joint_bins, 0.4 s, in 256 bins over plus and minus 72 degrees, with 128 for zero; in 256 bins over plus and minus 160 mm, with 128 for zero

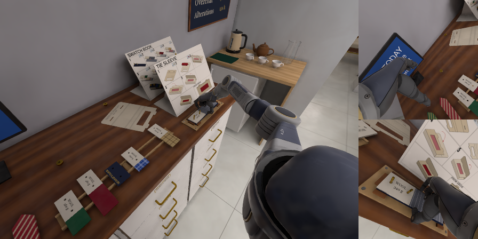R joints 55 76 -81 30 105 -57 -55, 616 -511 23, 0 0 -100, 94 34 0, 34, tips 15 13 112, 16 80 110, 6 45 65, -10 41 58, -22 41 53. L joints 46 96 -46 86 68 -105 31, 535 255 362, 0 0 -100, -100 0 0, 96, tips 15 12 123, 21 -106 124, 4 -106 125, -13 -107 122, -28 -104 102. Torso joints 736. Base. Head -31 43. Camera 106 -44 592, 62 -38 -69, -52 -86 0

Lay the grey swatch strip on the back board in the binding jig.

128 128 128 127 128 128 127 50 128 128 128 128 129 129 128 128 128 128 129 127 128 128 128 128 128 128 128 128 128 128 255 128 128 128 128 128 128 128 128 128 128 128 128 128 128 128 128 128 128 128 128 128
